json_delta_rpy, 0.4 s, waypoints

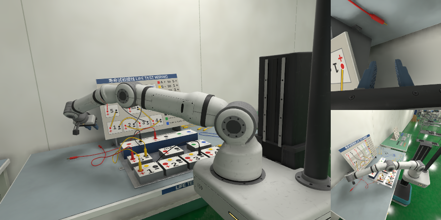R 446 -743 134, -38 -68 -63, 87 -49 -1, 35. Base. Camera 478 441 421, -38 -91 -19, -91 40 -7

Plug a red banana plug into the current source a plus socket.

{"arm": {"position": {"x": -18.7, "y": -13.5, "z": -110.2}, "rotation": {"roll": -4.2, "pitch": 2.4, "yaw": 2.1}}}
